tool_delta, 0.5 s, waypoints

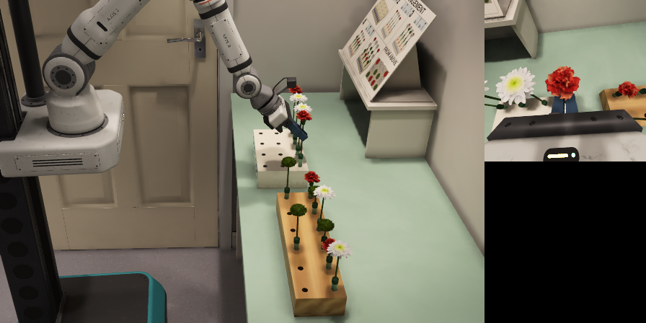R 180 785 1398, 70 71 2, 3 0 -100, 2. Base. Camera 1750, 1 53 85, 100 -2 0

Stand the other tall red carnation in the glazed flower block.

R492500509500499500498 B500500500
